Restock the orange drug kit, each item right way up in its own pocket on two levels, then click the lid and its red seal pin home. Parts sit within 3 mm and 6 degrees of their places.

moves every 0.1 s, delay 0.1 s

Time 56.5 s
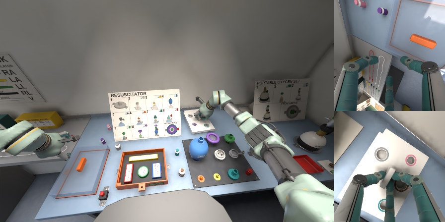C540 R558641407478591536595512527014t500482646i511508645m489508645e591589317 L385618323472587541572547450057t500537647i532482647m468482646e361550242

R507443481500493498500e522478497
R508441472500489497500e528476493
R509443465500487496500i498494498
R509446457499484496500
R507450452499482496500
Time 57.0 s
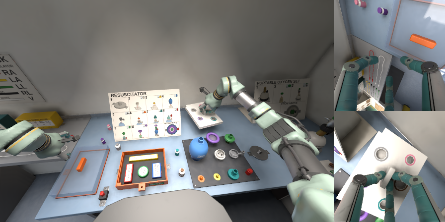C540 R560617397477591534591508540014t500482646i511508646m489508645e602580315 L385618323472587541573547450057t500537647i532482647m468482646e361550242

R504455447498481496500
R500459445498481496500
R495464442497481497500i499494498m501495498
R489467441497481498500e518483487
R482471441496481498500e512487491
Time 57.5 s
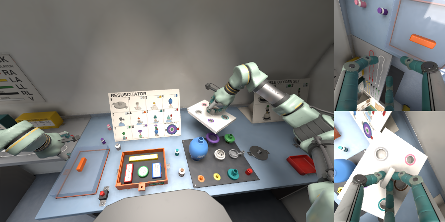C540 R561600374475593526577504563014t500482646i512508646m489508645e617569308 L385618323472587541572547450057t500537647i532482647m468482646e361550243

R475475442496481499500e507491495
R468480444496482500500e500493501
R462484446495482500500i499494498m500494499e494495507
R456488450495483501500e484499515
R451492454496483501500
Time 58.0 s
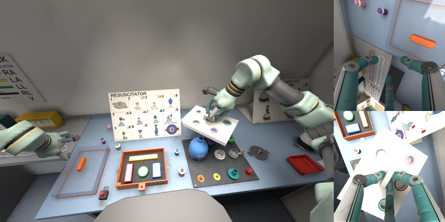C540 R549591350471595514558506582015t500482647i512508645m488507645e620564305 L385618323472587541572547450057t500537647i532482647m468482646e361550243

R446498459496484502500
R444502463496484502500
R441505468496484502500
R440508472497484503500
R439511476498484503500e449516527
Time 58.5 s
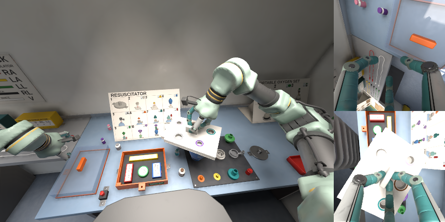C540 R526591332467595501536512592015t500482647i512508645m488507645e608566315 L385618323472587541573547450057t500537647i532482647m468482646e361550243

R439515479498484503500
R439518483499484504500
R439521486499483504500
R441525489500482505500
R443529491501482505500e450524508
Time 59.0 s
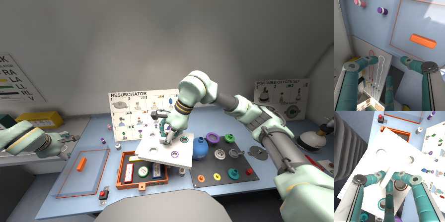C540 R499599324464593490512516598015t500482647i512508645m488507645e586573325 L385618323472587541573547450057t500537647i532482647m468482646e361550243

R447535493502482505500e455528503
R452540494502483505500
R462544496502486504500
R473544497502490503500
R485540498502494502500
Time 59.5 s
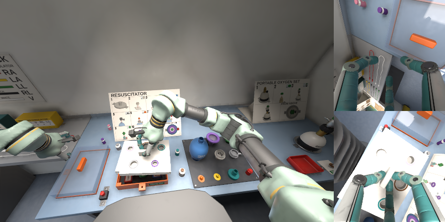C540 R477616321462591482486514598015t500482647i512508645m488507645e567584326 L385618323472587541573547450057t500537647i532482647m468482646e362550243

R493534499501496502500
R498524499
R500516499
hold
hold
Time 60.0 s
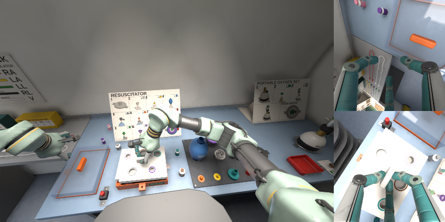C540 R474629320461590481481513597015t500482647i512508645m488507645e564592323 L385618323472587541573547450057t500537647i532482647m468482646e362550243

hold
R501498499
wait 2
R501500500500500497500e493500501
R500502501500500495500
R500505501
R500507500
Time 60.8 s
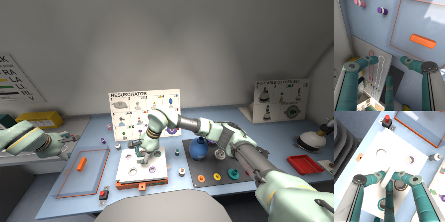C540 R474630320464591481481513597015t500482647i512508645m488507645e563592323 L385618323472587541573547450057t500537647i532482647m468482646e361550243

R499506501
R498503502
R498502502501500501500
R500503500502500501500
R502504497503500502500
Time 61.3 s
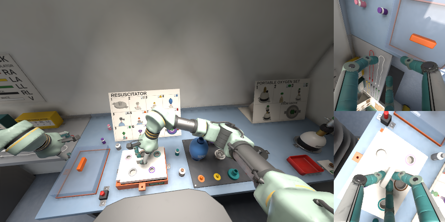C540 R473633321465592481482513597015t500482647i512508645m488507645e562593323 L385618323472587541573547450057t500537647i532482647m468482646e362550243

R503504497503500502500
R503503497502500502500
hold
hold
hold
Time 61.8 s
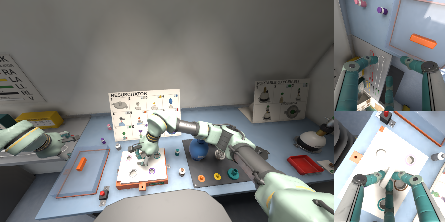C540 R473635321463592484481510598015t500482647i512508645m488507645e564595322 L385618323472587541573547450057t500537647i532482647m468482646e362550243

Rt500509496i500494499
hold
hold
R502498500
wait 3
Rt500507497i500496499m501496499 L506499499500500499500t500496500i496502500m503501501
Rt500502499i500499500m500499500 L512499498500499498500t500495500m503502501
R501496499t500499500i501500500m499500500 L523500498499498496500t500495500i496502500m504502500
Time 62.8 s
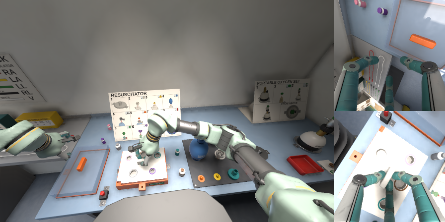C540 R474635321463592484481510598015t500482647i512508646m488507645e564595322 L386618323473587541573547450054t500535647i530483647m469482647e362550243

R501494499t500498500i502501500m498501500 L534501497499496494500t500495500i496502500m505503500
R501489499t500497500i504501500m497501500 L547502496499494491500t500497499i496502499m505503499
R501485499t500496500i504502500m496502500 L557503494499493489500t500498500i498501500m503502500
R501475499t500496500i506503501m494503501 L563503493500492488500t500497499i497502499m503502499
R503464499t500499500i505503501 L565504493501492488500t500501500i501500500m500500501
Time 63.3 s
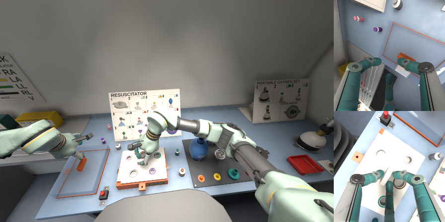C540 R474631321463592484481510598024t500477647i516510646m485509646e564593322 L403620322480590539581537455042t500529646i525485646m475486646e364549252

R509451501501500499500m496502501e501470511 L566503493502492488500t500501500i500500501m499500500e520504542
R518445503502500498500i502501500e507464512 L567502493503492488500i501500501e522505544
R532446506505500496500e518460510 L567502493503492487500
R544452509507501495500i501500500 L567503493503492487500
R555461511508501493500 L567503493502492487500
